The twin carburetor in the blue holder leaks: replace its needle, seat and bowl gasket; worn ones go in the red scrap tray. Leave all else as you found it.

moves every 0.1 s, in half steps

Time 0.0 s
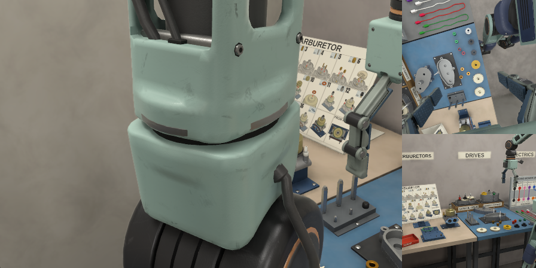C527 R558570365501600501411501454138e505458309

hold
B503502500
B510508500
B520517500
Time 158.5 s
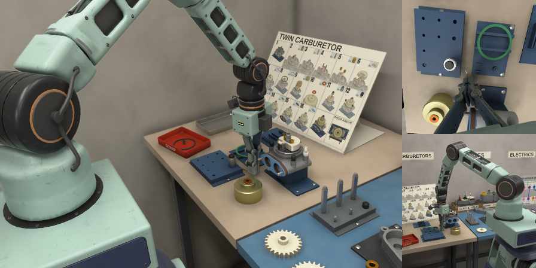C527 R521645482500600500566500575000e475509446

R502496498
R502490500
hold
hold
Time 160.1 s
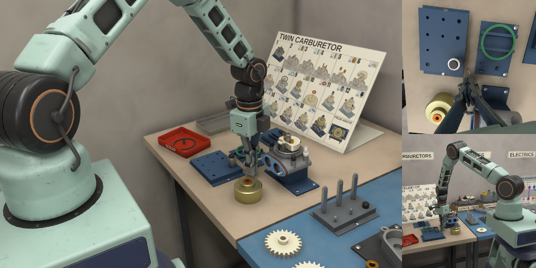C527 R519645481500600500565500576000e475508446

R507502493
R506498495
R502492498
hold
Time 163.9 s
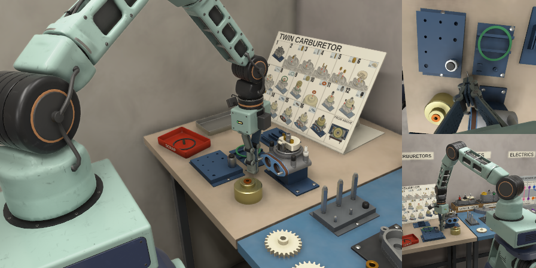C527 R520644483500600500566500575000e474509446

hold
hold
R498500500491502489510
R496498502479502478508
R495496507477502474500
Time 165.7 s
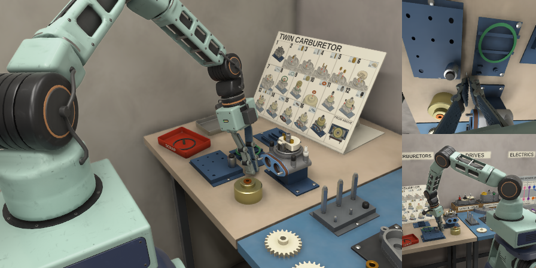C527 R519644484520597483567499574006e456516457

R496512500500500502495
hold
hold
R496512498498500500500
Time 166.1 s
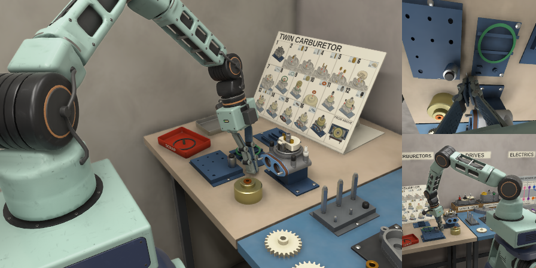C527 R519644484519597483567499574001e456516457

hold
hold
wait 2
R496508498
R496504498
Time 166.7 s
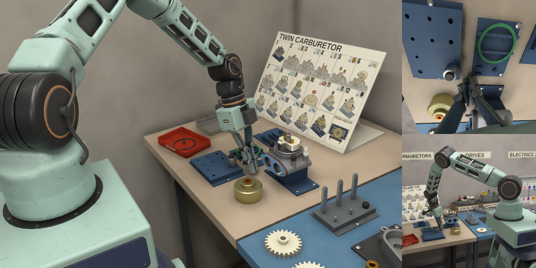C527 R519644484520597483567499574000e456516458

R496500498
R495502494
R502494498
R500492498
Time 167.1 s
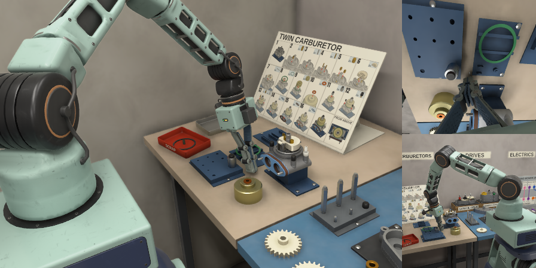C527 R519644484519597483567500574000e456515457

hold
R500498502
hold
hold
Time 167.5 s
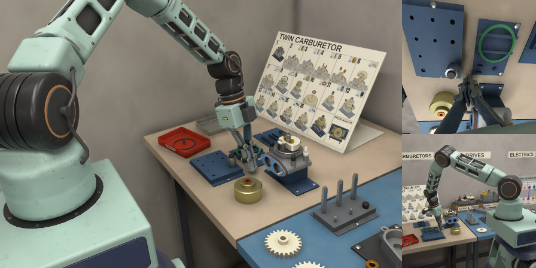C527 R519643484519597483567500574000e455515457

R504500500509502511510
R510502499521506522508
R518500498525508525500
R512500499523506524500
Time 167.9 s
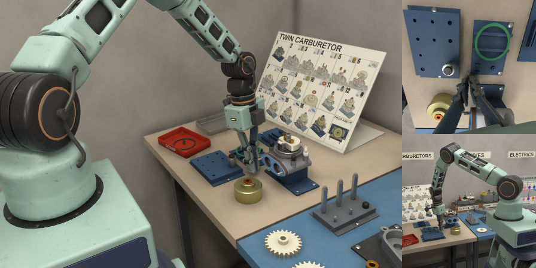C527 R521643484507600494570500571006e467511451

R506500501514504515500
hold
R500500502502500502500
hold
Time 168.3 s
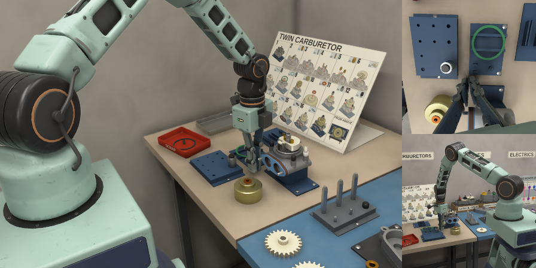C527 R521643484500600500571500570006e474510447

hold
R500506500500496500500
R500512500500494500500
R502516500
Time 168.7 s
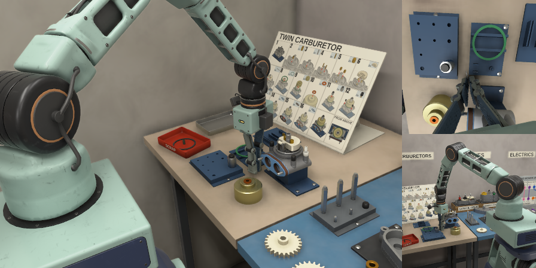C527 R522644484500600500569500572006e475510447

R500516500
R500514498
hold
R498514498498498500500
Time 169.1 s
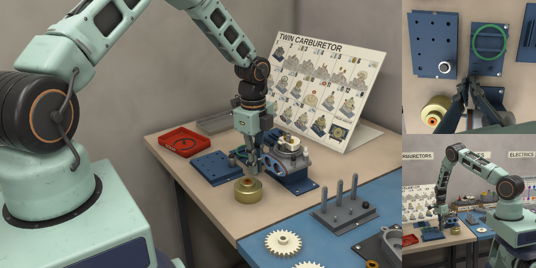C527 R522645484500600501569499572006e475511447

hold
hold
R500514498500500500495
hold
